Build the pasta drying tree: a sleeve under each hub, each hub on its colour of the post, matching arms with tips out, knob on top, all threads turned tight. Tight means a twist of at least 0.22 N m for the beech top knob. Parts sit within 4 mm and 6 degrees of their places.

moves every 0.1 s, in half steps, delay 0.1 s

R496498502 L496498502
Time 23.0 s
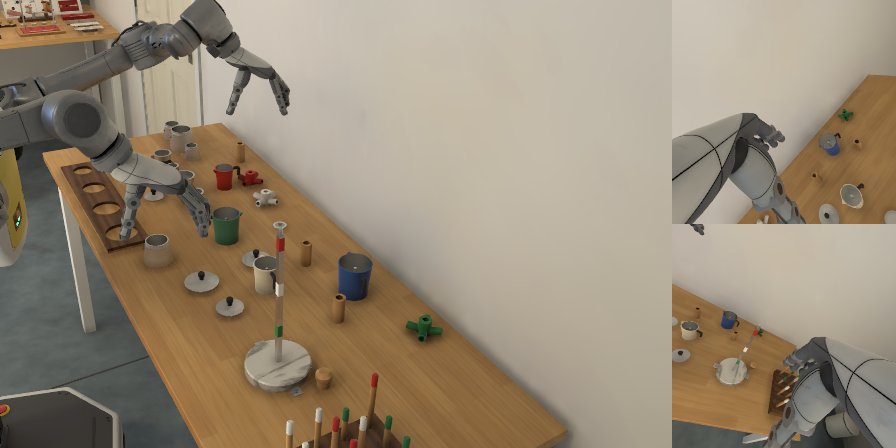C531 R437646485500600500596500527104t509490633i525612635m507613635r489613631e334612442 L464643612500600500404500473104t509510633i525388635m506387635r489387631e387626670

hold
Lr499511501
Lr499545493
Li501500500r500563468
Lr501552444
Lr502523451
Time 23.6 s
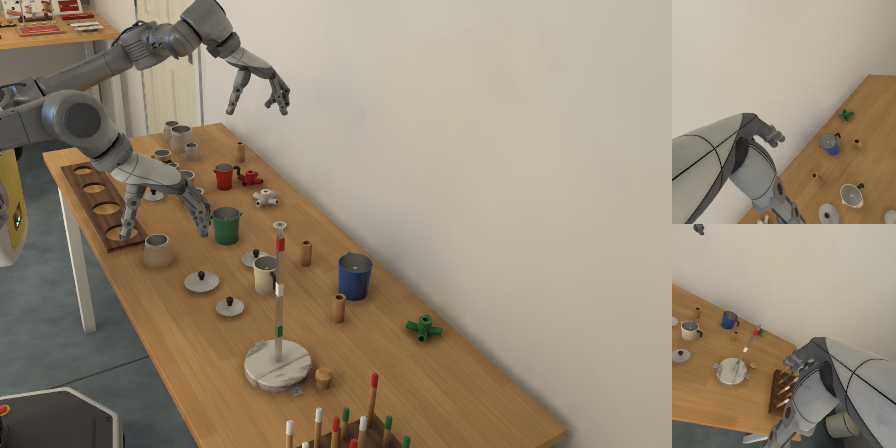C531 R437646485500600500596500527104t509490633i525612635m507613635r489613631e334612442 L464643612500600500404500473104t509510633i525388635m506387635r487434622e387626670

hold
Lr500500492
Lt500498501i500501500
R495496503503494501500 L494504514496494497500t501494501i500504501m500504500
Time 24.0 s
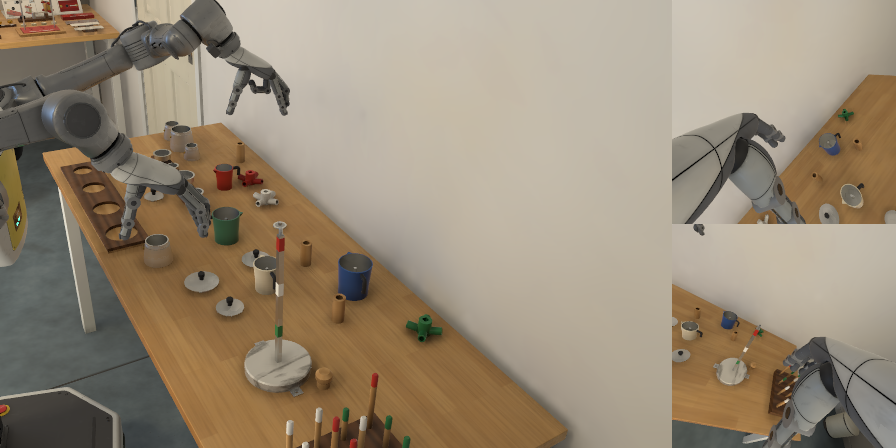C531 R437646485500600500596500527104t509490633i525612635m507613635r489613631e334612442 L464643612500600500404500473104t509510633i526388635m506387635r489457573e387626670

R492496502508486503500 L493512535490486494500t501491501i500507501m500507500
R482496504512478505500 L488526566487480491500t502490500i500510500m500510500
R466498508514472506500 L485540595487480491500i500511500m500511500
R452498511517468507500 L480548613487482493500i500509499m500511500
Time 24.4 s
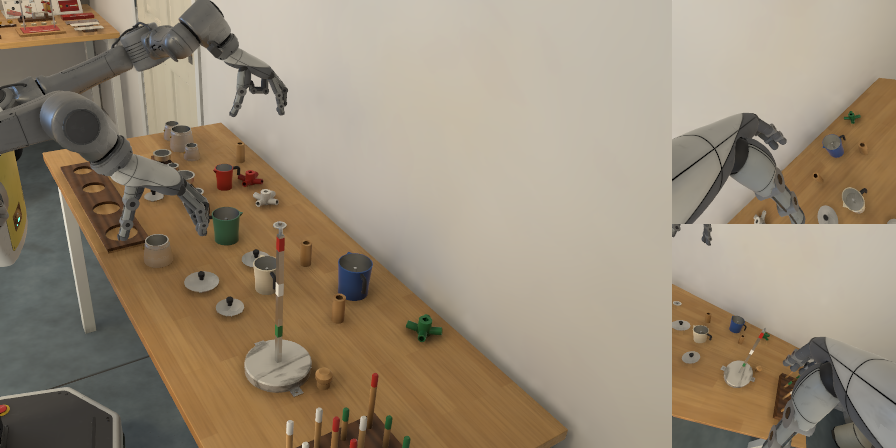C531 R436646486497600505594501535104t509490633i525612635m507613635r489613631e335615440 L463645618504600495406502465090t510501635i526396636m506395635r489457572e385630677

R439498508518468509500 L478550616489484492500t500498499i500509500m500511500e449548595
R436496498516468510500 L478550616490486494500t501495500i500510500m500510500e442544590
R441494489513472509500 L477550615493488495500t501491500i500505500m500505500
R458494488511478508500 L477550615493488495500t502490500i500504500m500504500
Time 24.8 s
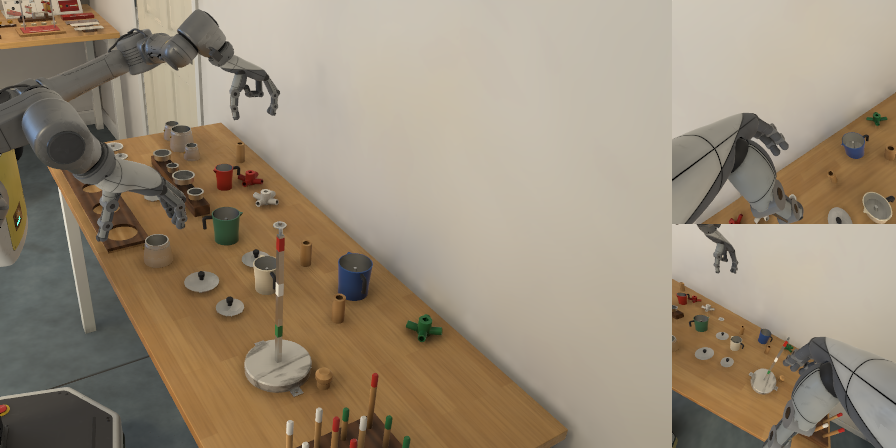C531 R425645487490598516583500556104t509490633i525612635m507613635r489613631e330619438 L460656641511599488411504454071t511496634i526409636m506409635r489457572e374640697

R476496488506484508500 L477552615493490495500t500489500i500506500m500506499r500500498
R489498492 L477552615491490496500t500501500i500502500m500501500r500500499
R495498498502496504500 L477552615493490495500t500501500m501500500e424532558
L476552613494490496500t500501500i500498500r500500501
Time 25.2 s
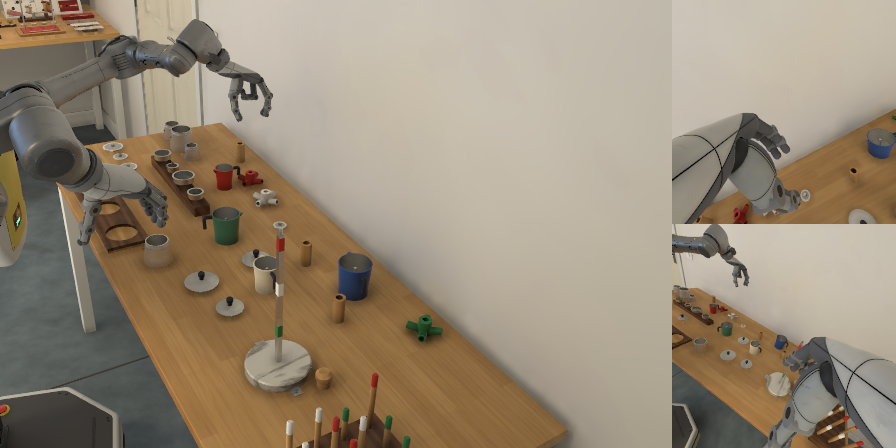C531 R419645485484597519576500565104t509490633i525612635m507613635r489613631e329621437 L455666664516597483415505447055t513485634i526415636m506414635r489457571e359649712

L474552614494490496500t500498500
L473552612493490495500
L474552614495490494500
L474552614495490494500
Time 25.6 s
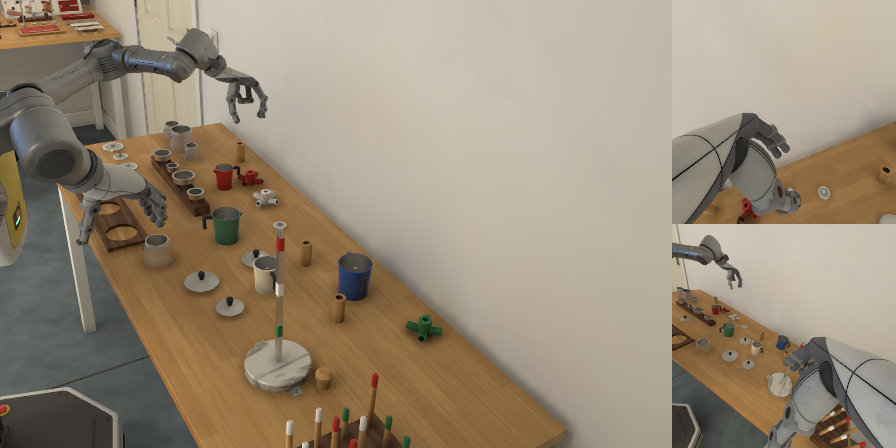C531 R419645485483596520575500566104t509490633i525612635m507613635r489613631e329621436 L451677687520596480419505441057t513486634i526413636m507413635r489457571e342655722

L473552612493490495500
L472552610493492495500e429508520
L471554611495490494500
L470554609495490494500
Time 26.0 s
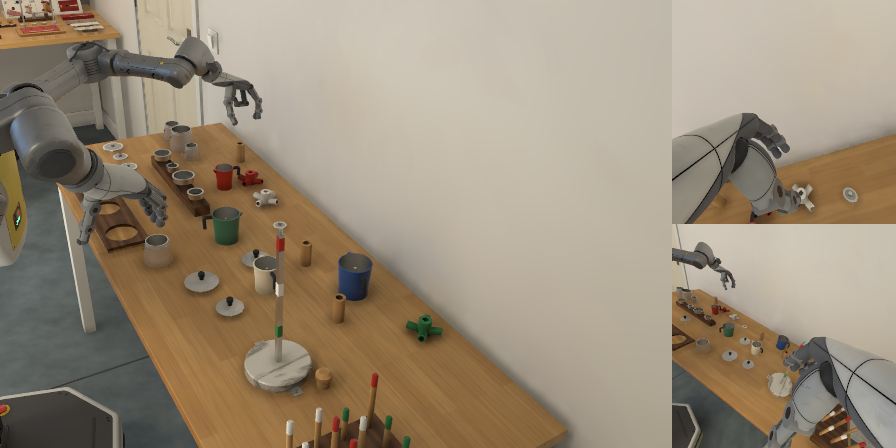C531 R419645485483596520575500566104t509490633i525612635m507613635r489613631e329622436 L446689710525594477423505436057t513486634i526413636m507413635r489457572e327659727

L472554608493490495500
L472554610493490495500
L471554611495490494500
L470556609495490494500
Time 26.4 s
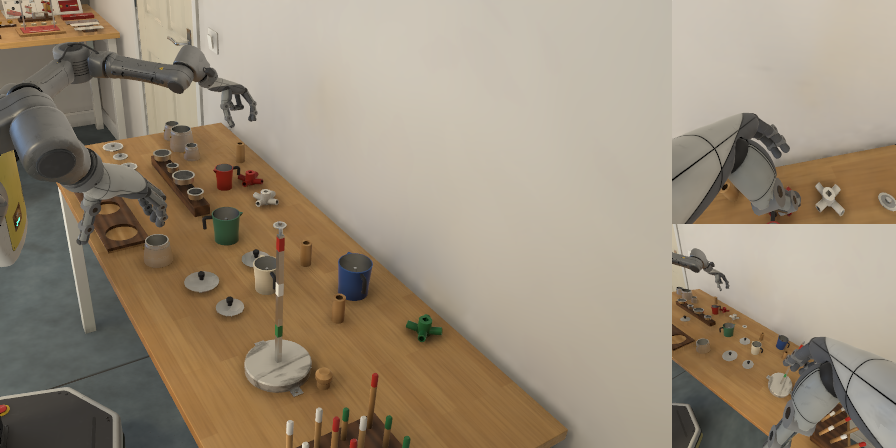C531 R419645485483596520575500566104t509490633i525612635m507613635r489613631e330622436 L440700732530592474428504431057t513486634i526413636m507413635r489457572e316661729

L469556607495490494500
L468556606495488494500e487512502
L468556606494488492500
L470556605494488492500
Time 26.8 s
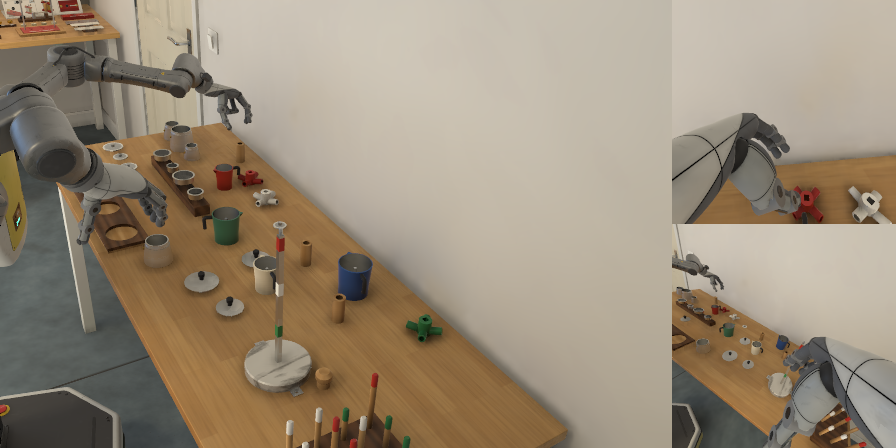C531 R419645485483596520575500566104t509490633i525612635m507613635r489613631e330622436 L434712755536589472433504426057t513486634i526413636m507413635r489457572e311664730

L470560605492488493500
L470562605491486491500
L469564603490484489500
L472560590490484489500
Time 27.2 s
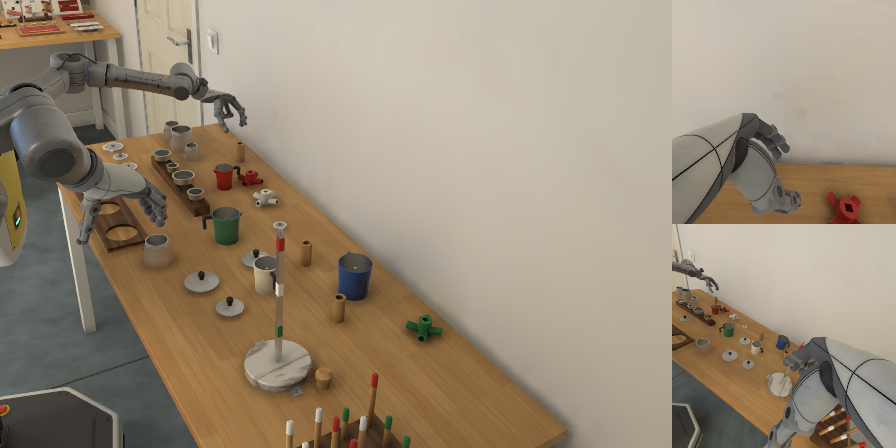C531 R419645485483596520576500566104t509490633i525612635m507613635r489613631e330622436 L428724777543585470440503420057t513486634i526413636m507413635r489457572e312670730

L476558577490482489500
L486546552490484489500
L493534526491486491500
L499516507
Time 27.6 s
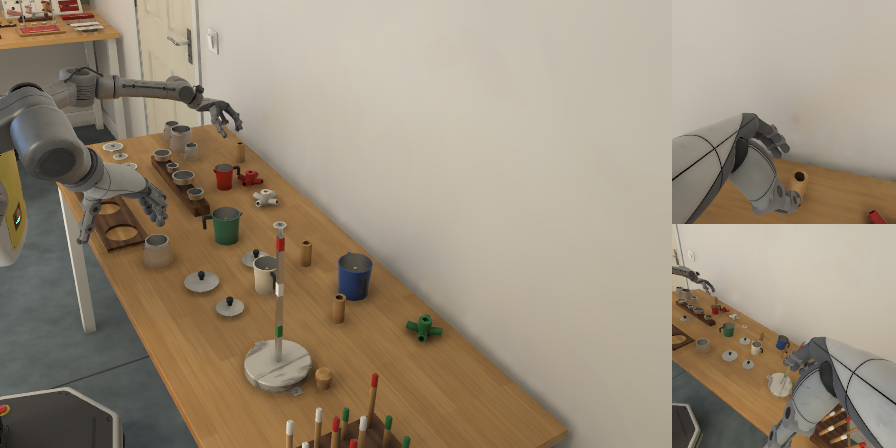C531 R419645485483597520575500566104t509490633i525612635m507613635r489613631e330622436 L423736793554579469449501414057t513486634i526413636m507413635r489457572e318680728

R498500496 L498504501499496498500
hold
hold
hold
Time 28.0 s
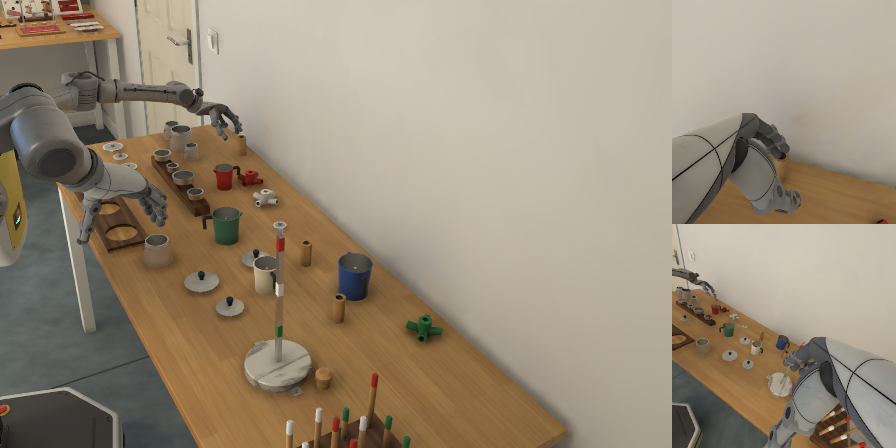C531 R419645485483597520575500566104t509490633i525612635m507613635r489613631e330622436 L423738794557577469453500412057t513486634i526413636m507413635r489457572e319682728

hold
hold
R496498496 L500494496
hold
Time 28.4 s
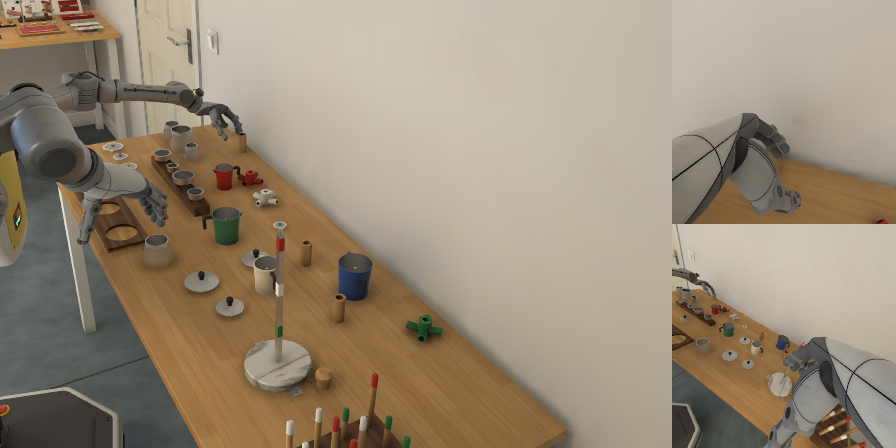C531 R419645485483597520575500566104t509490633i525612635m507613635r489613631e330622436 L423738794556577470453500412057t513486634i526413636m507413635r489457572e319682728

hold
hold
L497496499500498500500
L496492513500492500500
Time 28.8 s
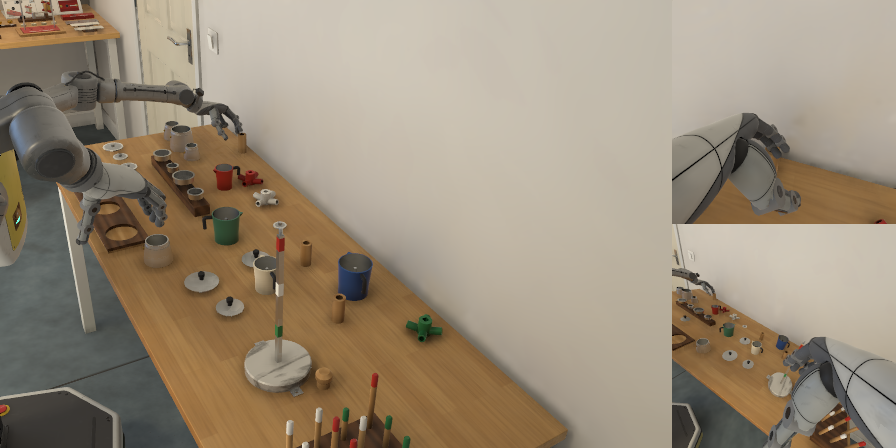C531 R419645485483597520575500566104t509490633i525612635m507613635r489613631e329622436 L423738794557577470453500412057t513486634i526413636m507413635r489457572e318682728

L493486530500486500500
L491488554500480500500
L489494568500476500500
L489502559500476500500
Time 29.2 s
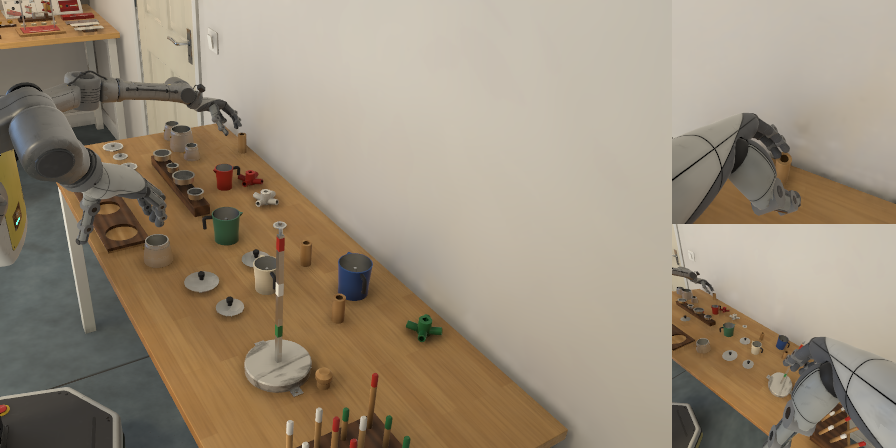C531 R419644485483597520575500566104t509490633i525612635m507613635r489613631e329622436 L422736802559577476463499407057t513486634i526413636m507413635r489457572e321682728

L494504541502478499500
L497504521502482499500e518500496
L497506508502488499500
hold
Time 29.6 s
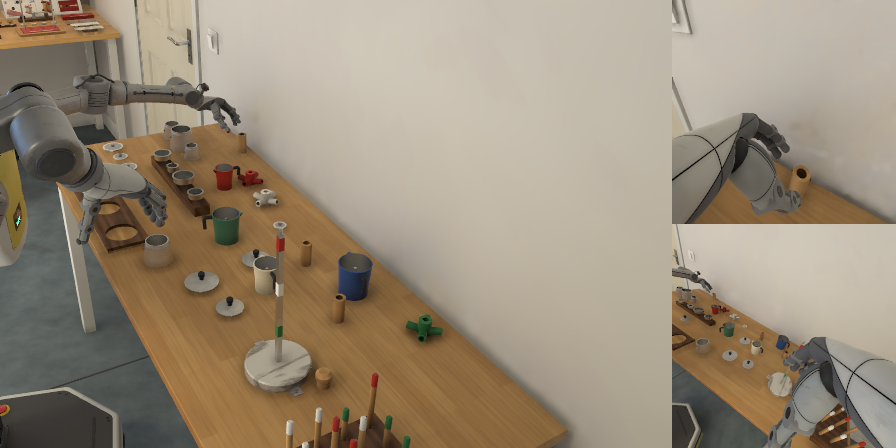C531 R419644485483597520575500566104t509490633i525612635m507613635r489613631e329622436 L421738810562576484476500403057t513486634i526413636m507413635r489457572e328683726

L499500498500498500500
hold
hold
hold
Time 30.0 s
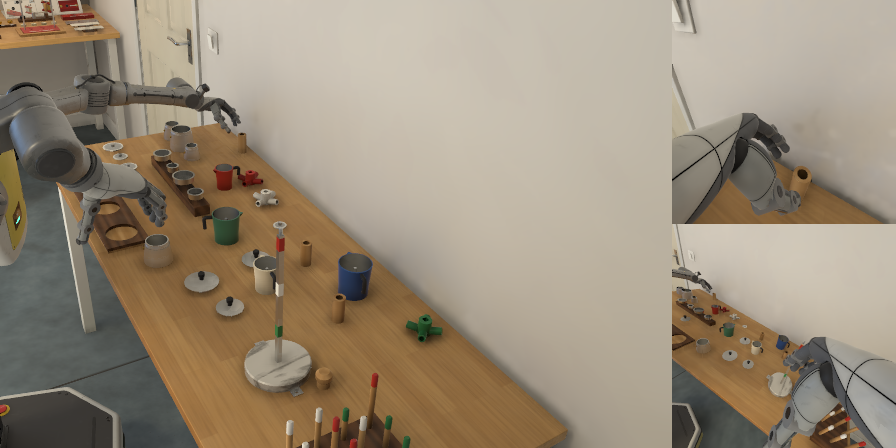C531 R419645485483597520575500566104t509490633i525612635m507613635r489613631e329621436 L421738811563576485477500403057t513486634i526413636m507413635r489457572e328683726

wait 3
L497496499
hold
L496496497
hold
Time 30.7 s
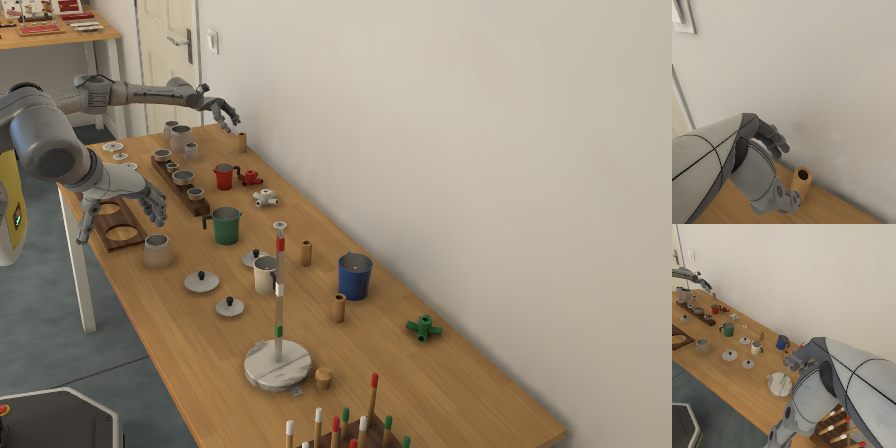C531 R419645485483597520575500566104t509490633i525612635m507613635r489613631e329621436 L421738811563576485477500403057t513486634i526413636m507413635r489457572e328683726

hold
L513516498t500498500i500502500m499502500
L527534495t501495500i500505500m499505500
L535542494502500499500i500505500
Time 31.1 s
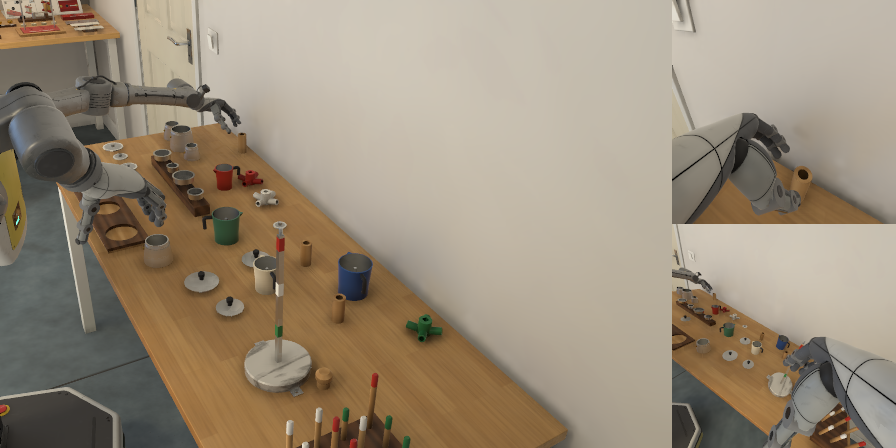C531 R418644485483597520576500566104t509490633i525612635m507613635r489613631e329621436 L423740811563576485477500403055t513485634i526414636m507414635r489457572e329684725

L527534495t501495500i500505500m500505500e597526453
L514522493t501496500i500505500m500505500e573518463
L503510492t501496500i500505500m500505500e535510480
Lt501496500i500505500m500505500e508504494
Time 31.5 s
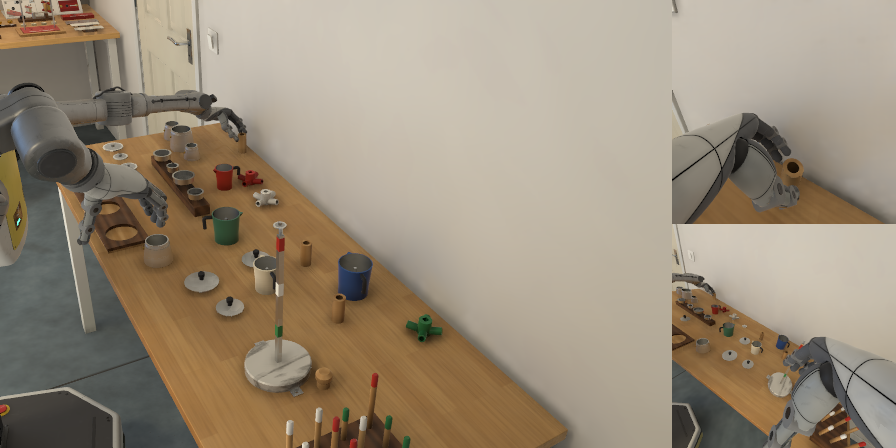C531 R419645485483596520575500566104t509490633i525612635m507613635r489613631e329621436 L428747810563576485477500403042t514479634i526421636m506421635r489457572e346690718

Lt501496500i500506500m500504500
L498496496t501496500i500506500m500505500
Lt501496500i500506500m500504500
Lt501496500i500506500m500504500
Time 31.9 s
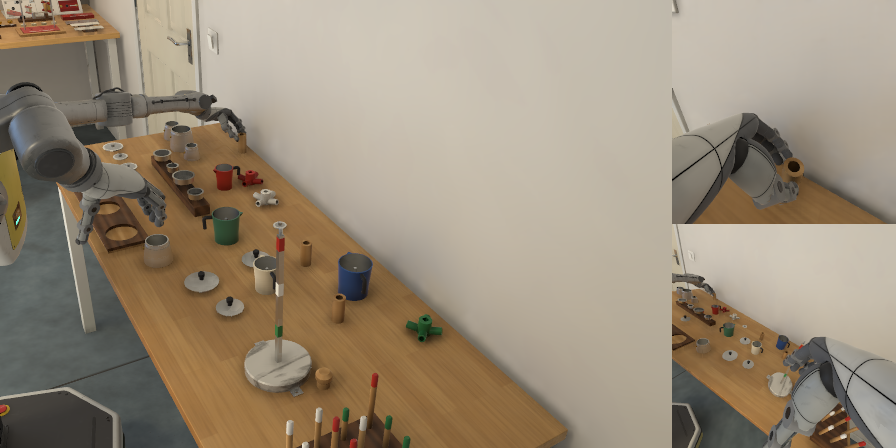C531 R419645485483597520575500566104t509490633i525612635m507613635r489613631e329621436 L428747810563576486477500403031t514474634i526428636m506427635r489457572e347690718

Lt501496500i500506500m500505500
Lt500499500i500498500m500501500
Lt499503500i500491499m500494500
Lt499508500i500485499m500489500
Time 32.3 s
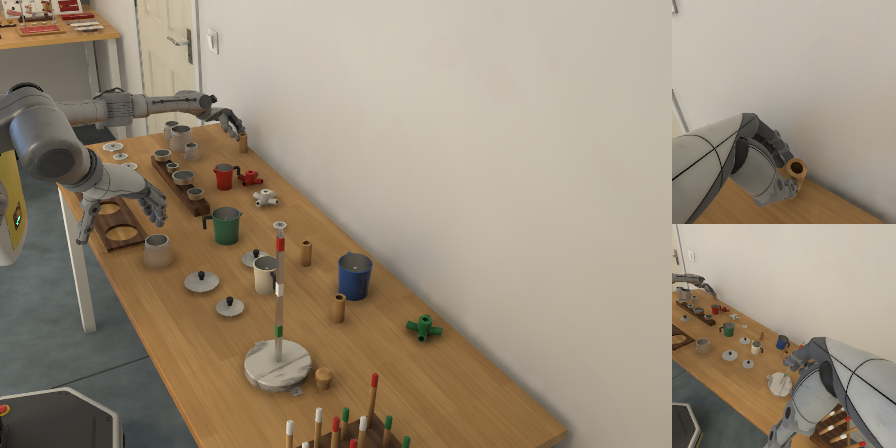C531 R419645485483597520575500566104t509490633i525612635m507613635r489613631e329621436 L428747810563576486477500403025t515472634i526431636m506431635r489457572e347690718

Lt498510500i500487500m500488500
Lm500492500
Li500498500
hold
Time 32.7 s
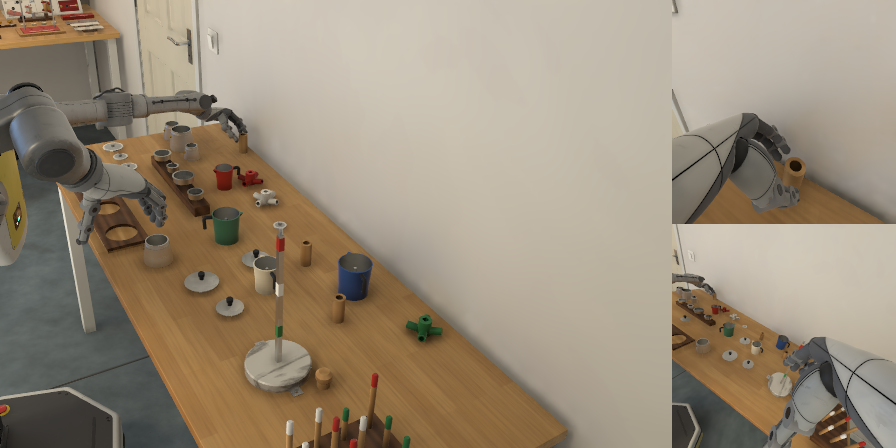C531 R419645485483597520575500566104t509490633i525612635m507613635r489613631e329621436 L428747810563576486477500403049t513482634i526416635m506417635r489457572e347690718

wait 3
Le496502502
R497504499 Le482508509
R497512499e504512500 L496496497e470514515
R496522497e504522500 Le466520517
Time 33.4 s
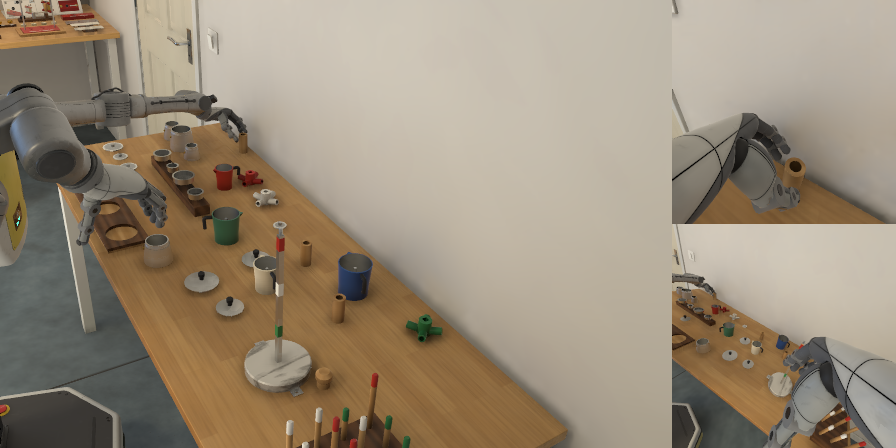C531 R419645485483596520575500566104t509490633i525612635m507613635r489613631e329621436 L428747810563576486477501403050t513482634i526417635m506417635r489457572e345691718

R498528496e504530500 Le468520516
R499534498e506536499 Le471522514
R499538498e506540499 L498494496500500500500e476522514
R497538499e504542500 Le481522512
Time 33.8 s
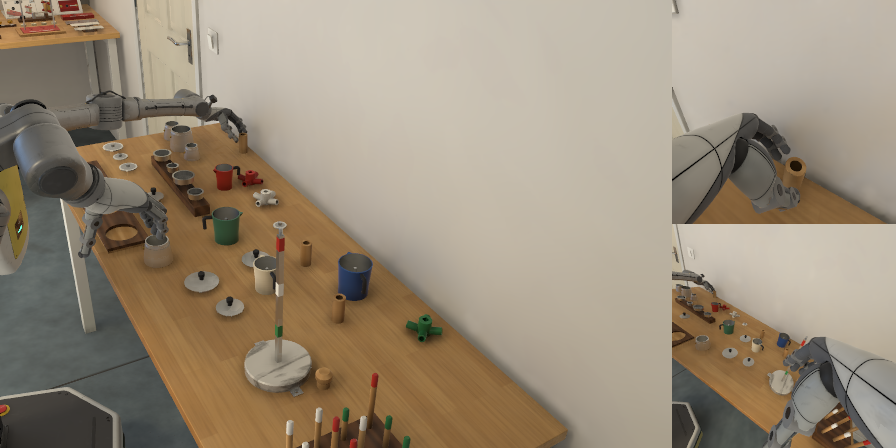C531 R419652485483596520575500566104t509490633i525612635m507613635r489613631e329627437 L428747810563577486477500403050t513482634i526417635m506417635r489457572e338695722

R496536497e504540500 L498496496e485522510
R497534499e504536500 Le488520508
R499530498e504532500 Le494516505
R499524498e504524500 Le497512504
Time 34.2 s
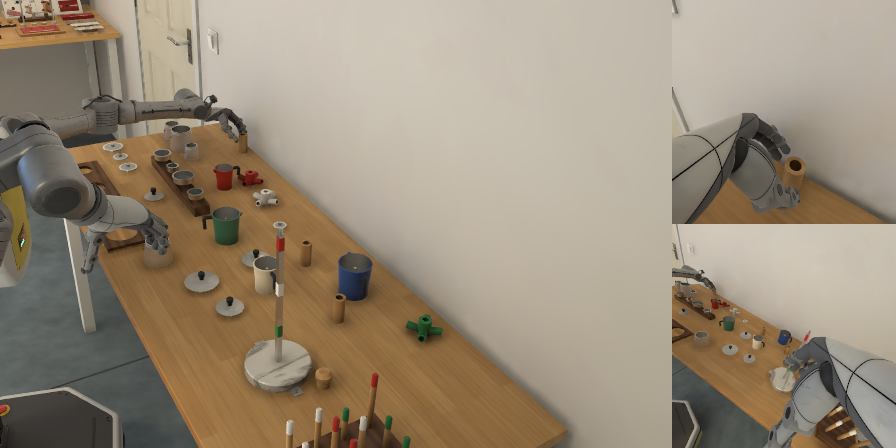C531 R419659485483597520575500566104t509490633i525612635m507613635r489613631e329635437 L428747810563577486477500403050t513482634i526417635m506417635r489457572e333699724

R498514496e504516498 L498498496
hold
hold
R497500499
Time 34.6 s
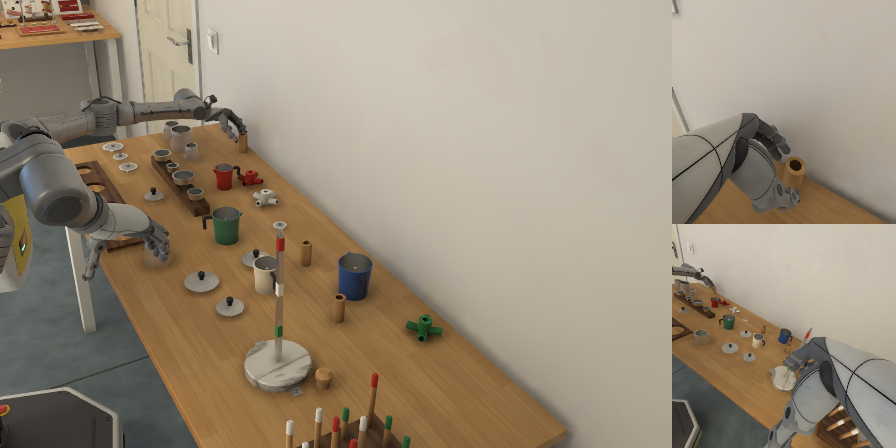C531 R419662485483597520575500566104t509490633i525612635m507613635r489613631e329639437 L428747810563577486477500403050t513482634i526417635m506417635r489457572e332701725

L499498498
hold
L501498497
L505506497
L512512496
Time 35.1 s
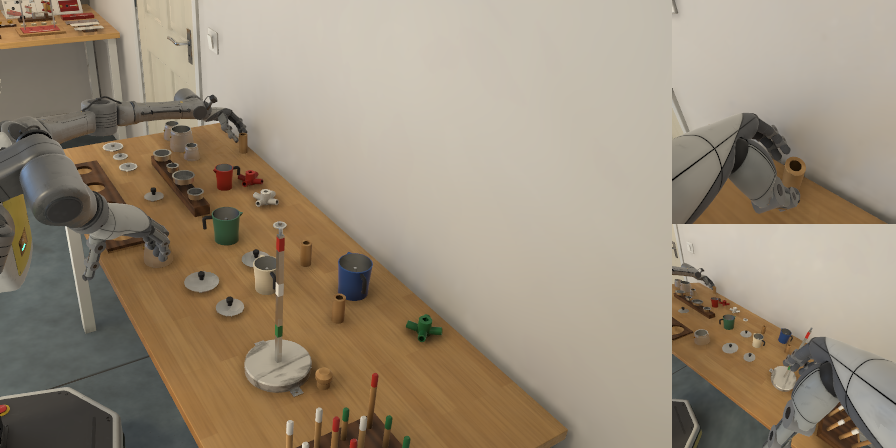C531 R419662485483597520575500566104t509490633i525612635m507613635r489613631e329639437 L428747810563577486477500403050t513482634i526417635m506417635r489457572e332701725

L515514495
L513512496498500501500
L507506496
hold
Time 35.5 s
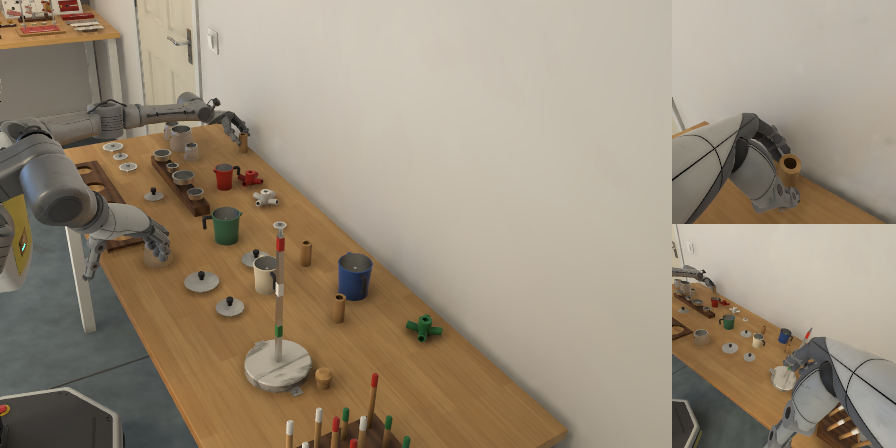C531 R419662485483597520575500566104t509490633i525612635m507613635r489613631e329639437 L431750810563576485477500403050t513482634i526417635m506417635r489457572e339702722

hold
Lt500498500
Lt501495500i500504500m500504500
Lt501494500i500505500m500505500
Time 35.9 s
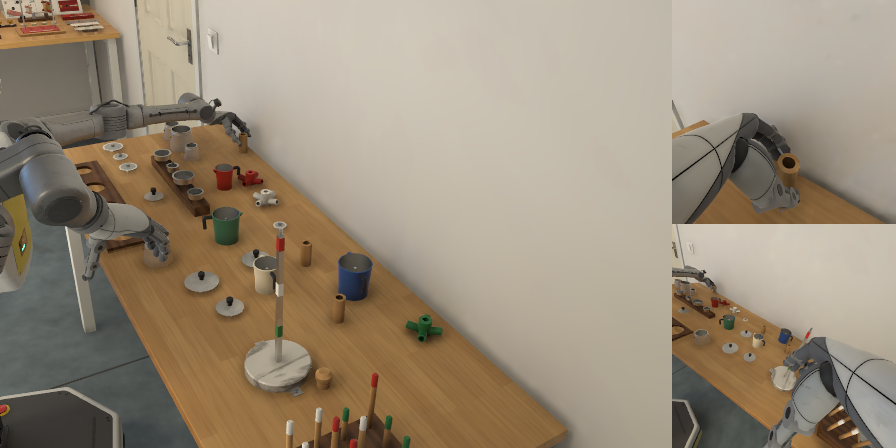C531 R419662485483597520575500566104t509490633i525612635m507613635r489613631e329639437 L431750810562577485477499403049t513482634i526417635m506417635r489457572e340702722

Lt501495500i500505500m500505500
Lt501495500i500505500m500505500
Lt501496500i500504500m500505500
Lt501496500i500504500m500505500
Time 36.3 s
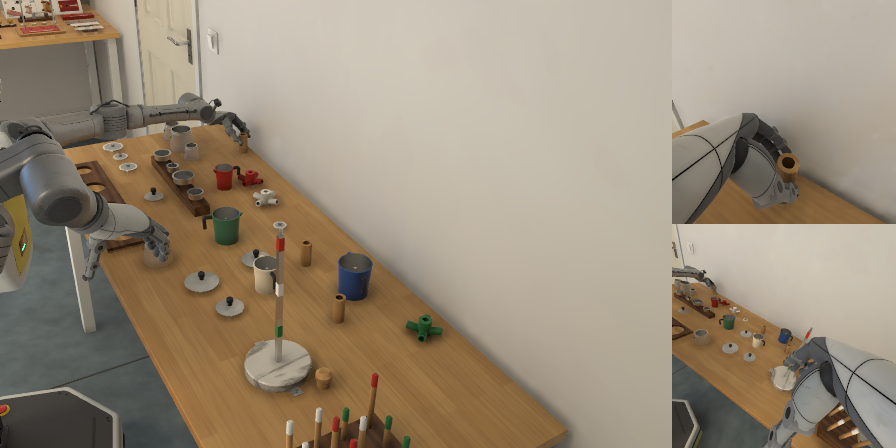C531 R419662485483597520575500566104t509490633i525612635m507613635r489613631e329639437 L431750810562577485477499403037t514475634i526423635m506423635r489457572e340702722

Lt501496500i500504500m500505500
Lt501496500i500504500m500505500
Lt501496500i500504500m500505500
Lt500501500i500504500m500499500
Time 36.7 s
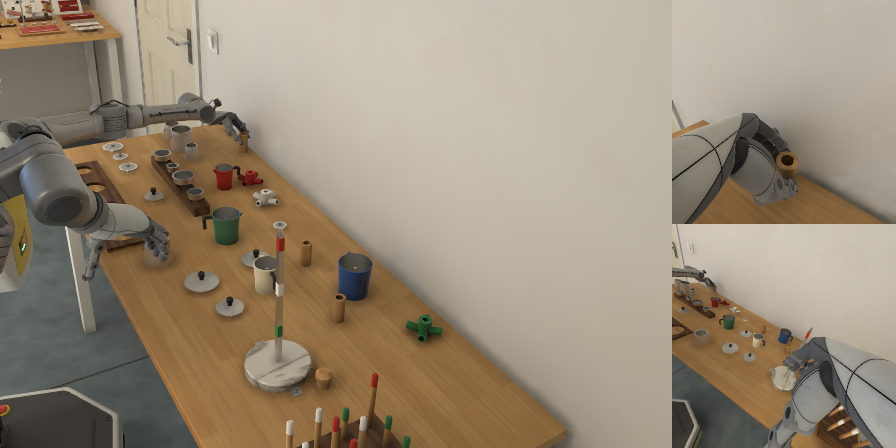C531 R419662485483597520575500566104t509490633i525612635m507613635r489613631e329639437 L431750810562577485477499403027t515471634i526428635m506428636r489457572e340702722

Li500505500
Lt500497499i499500500m500502499
Lt501491498i499502499m500505499r500500499
Lt501486497i499504498m500507498r500500497
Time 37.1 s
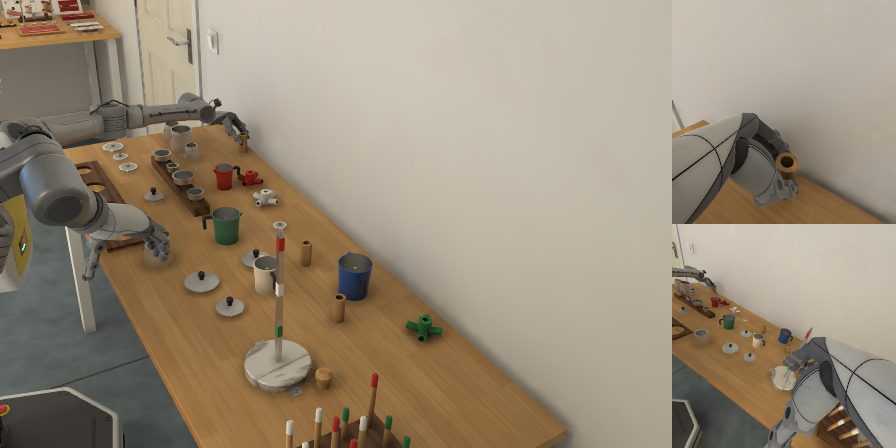C531 R419662485483597520575500566104t509490633i525612635m507613635r489613631e329639437 L431750810562577485477499403027t515472634i526432636m506428635r489457572e340702722

Lt501486497i499506498m500507498
Lt501487497m500508497r500500497
Lt501487497r500500497
Lt501487497r500500497
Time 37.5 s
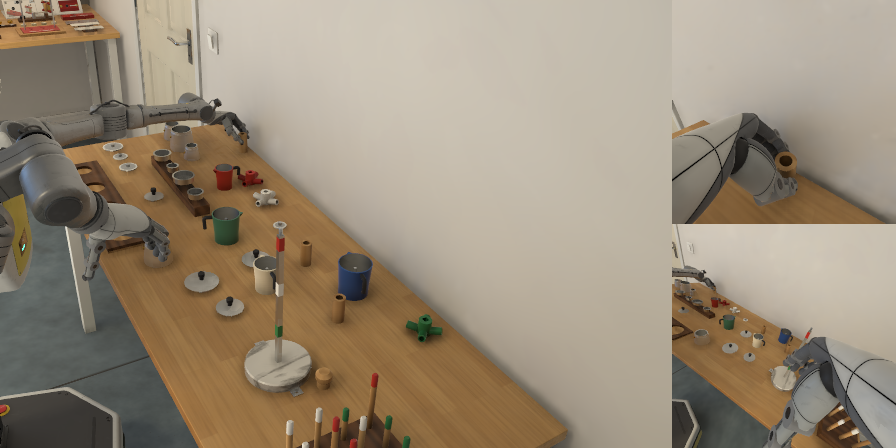C531 R419662485483597520575500566104t509490633i525612635m507613635r489613631e329639437 L431750810562577485477499403023t515470634i525432635m507429635r489457568e340702722

Lt501487497r500499497
Lt500486496r500499497
Lt500486496r500499497
Lt500486496r500499497
Lt500486497m500509497
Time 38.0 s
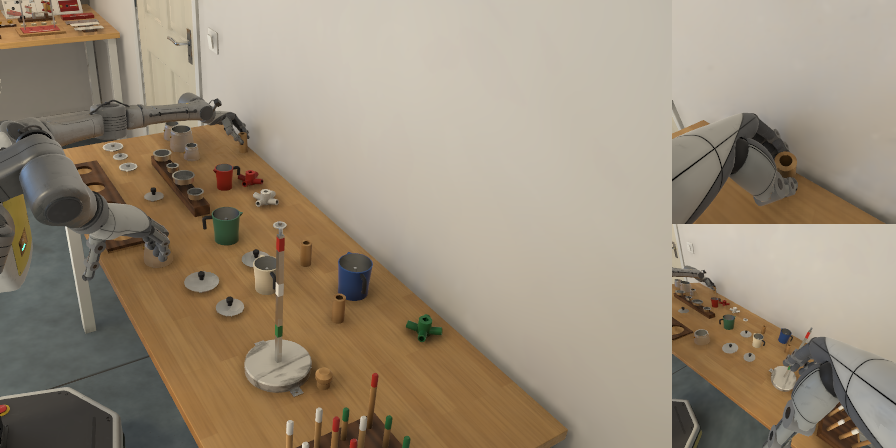C531 R419662485483597520575500566104t509490633i525612635m507613635r489613631e329639437 L431750810562577485477499403023t515470634i525432635m507429635r489455563e340702722

Lt500486497r500499498
Lt500486497r500499498
L498482496t500486496r500499499
L498458496t500486496
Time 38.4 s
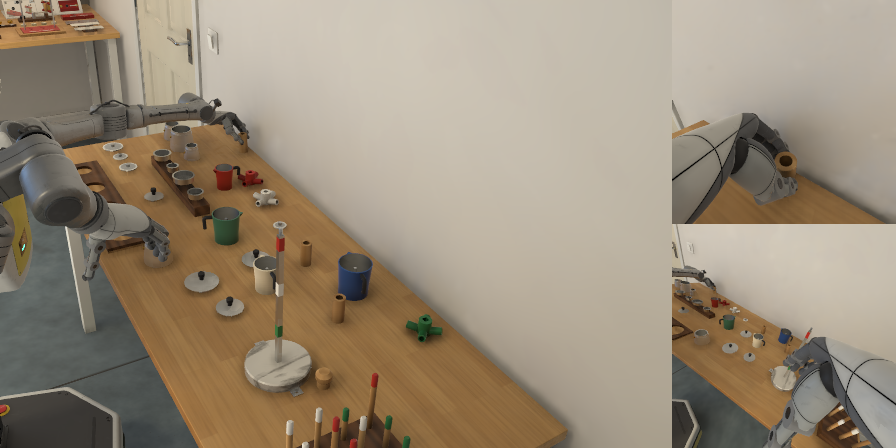C531 R419662485483597520575500566104t509490633i525612635m507613635r489613631e329639437 L431750810562577485477499403023t515470634i525432635m507429635r489454560e340702722

L497430495500504500500t500486496
L496408488498512501500t500486496
L497406463498524501500t500486497i500505499
L497420432496532502500t500486497
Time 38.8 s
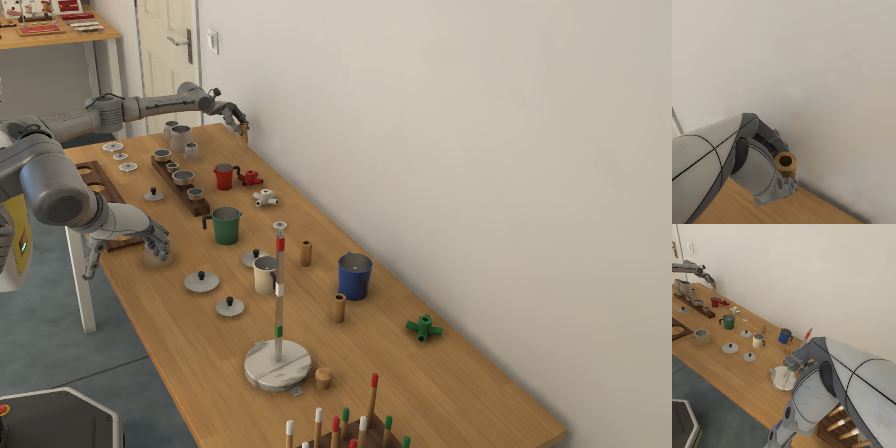C531 R419662485483597520575500566104t509490633i525612635m507613635r489613631e329639437 L431739809561577482474499403023t515470634i525432635m507429636r489454560e336697724

L496440408496534502500t499486497
L494454395498532501500t499486496e423470521
L494464389498530501500t499486496e430466517
L493470387498530501500t499486496
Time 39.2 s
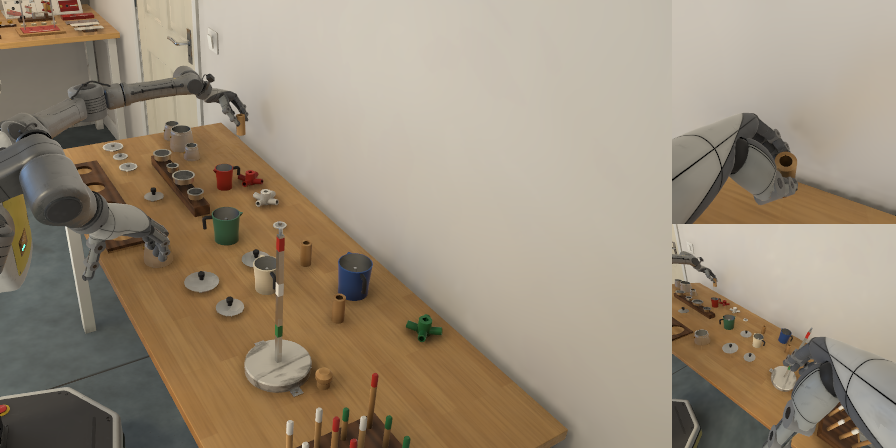C531 R419662485483596520575500566104t509490633i525612635m507613635r489613631e329638437 L431725792555577469454498411023t515470635i526432635m507429636r489454560e322690728

L494476386498528501500t499486496
L495476388498528501500t499486496
L493480387498526501500t499486496
L493480387498526501500t499486496
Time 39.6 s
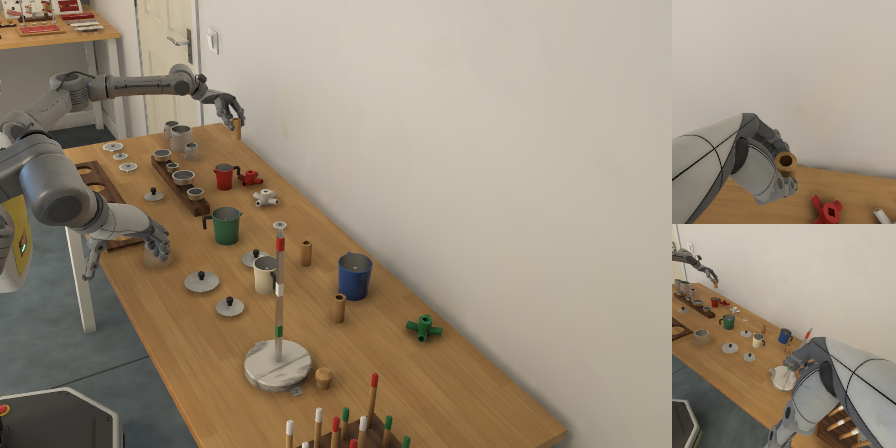C531 R419662485483597520575500566104t509490633i525612635m507613635r489613631e329639436 L430720769548578459438497422023t515470634i526432635m507429636r489454560e310683730

L492484386500528500500t499486496
L492486386500528500500t499486496
L490486386500528500500t499486496
L490488386498528501500t499486496e486482498
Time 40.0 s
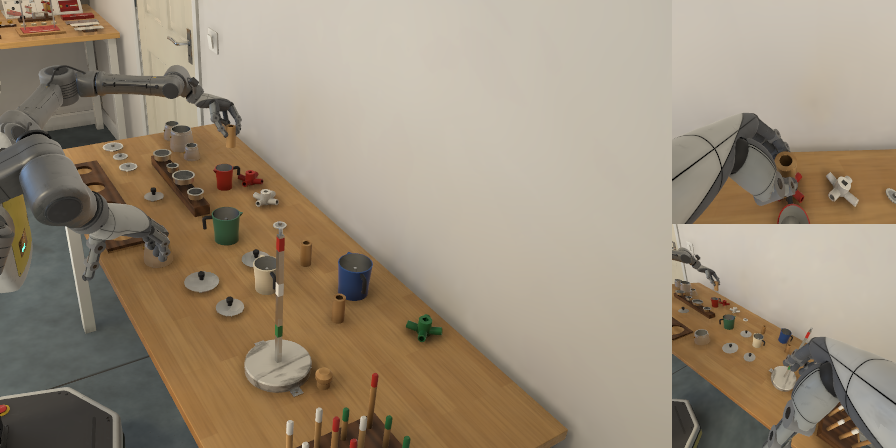C531 R419662485483597520575500566104t509490633i525612635m507613635r489613631e329639436 L429717746539578452425498434023t515470634i526432635m507429636r489454560e303679730

L490488386498528501500t499486496
L492488386499530498500t499486496
L489492385499532498500t499486496
L490492386499534498500t499486496
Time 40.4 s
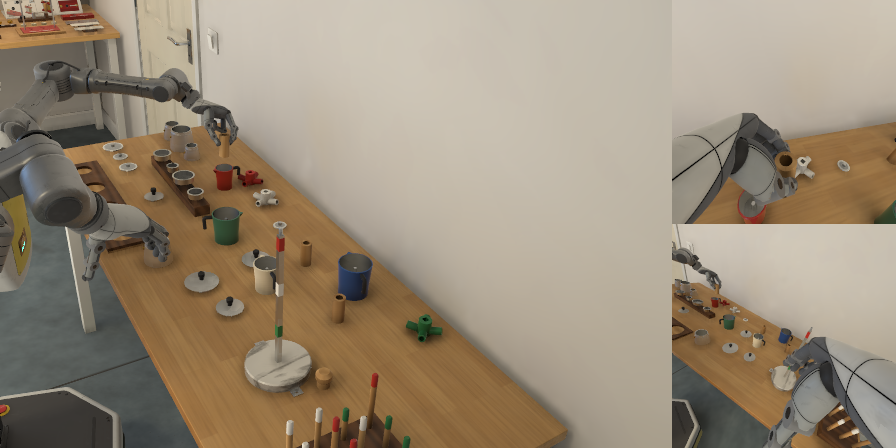C531 R419662485483596520575500566104t509490633i525612635m507613635r489613631e329638437 L427715722529579446413498450023t515470634i526432635m507429636r489454560e301676730

L490492386497536499500t499486496m499510496
L490492386497540499500t499486496
L489494394497544499500t499486496
L490496404497548499500t499486497
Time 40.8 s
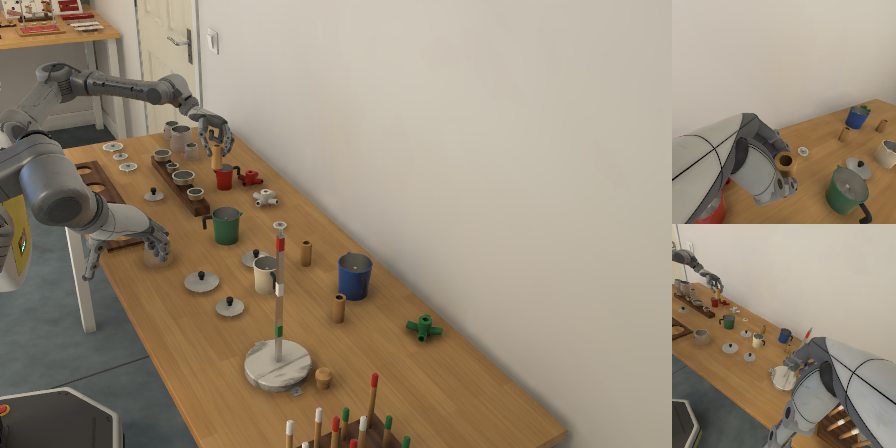C531 R419662485483597520575500566104t509490633i525612635m507613635r489613631e329638437 L425713699515579440404498473023t515470634i526432635m507429635r489454560e303678730

L495496427496546497500t499486497
L497498450495540498500t499486497e548532498
L499496471495532498500t499486496
L498498487497524499500t499486496
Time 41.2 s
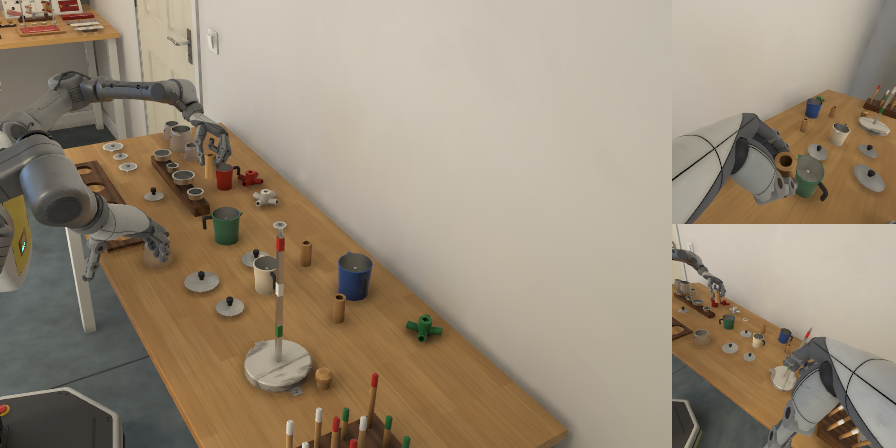C531 R419662485483596520575500566104t509490633i525612635m507613635r489613631e329638437 L423713683497577437400499504023t515470635i526432635m507429635r489454560e312684730

L497498495497514499500t499486496
Lt499486496
Lt499486496
Lt498486496
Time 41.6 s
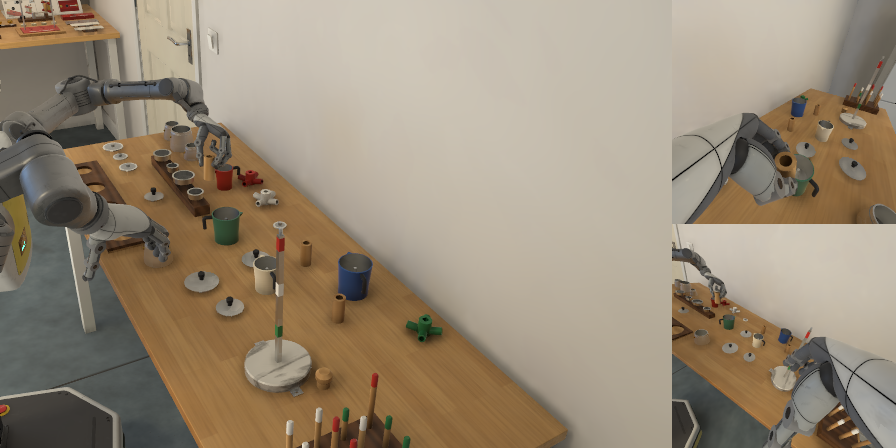C531 R419662485483596520575500566104t509490633i525612635m507613635r489613631e329638437 L423713682490576436401500515023t515470634i526432635m507429635r489454560e316687729

Lt498486496
Lt498486496
L498500501t498486496i500504499
L499500503t498486496
L499500503t498486496
Lt498486496
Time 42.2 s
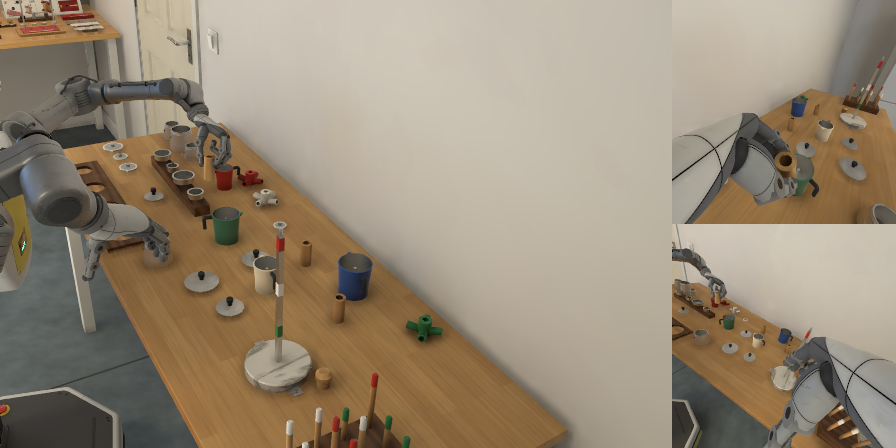C531 R419662485483596520575500566104t509490633i525612635m507613635r489613631e329638437 L423713682490576436401500515023t515470634i526432635m507429635r489454560e316687729

Lt498486496
Lt498486496
Lt498487496
R497494499 L497494499t498487496
R497486499e504492500 L497486499t498486496e503486501
R497476499e504480500 L497476499t498486496e503476501
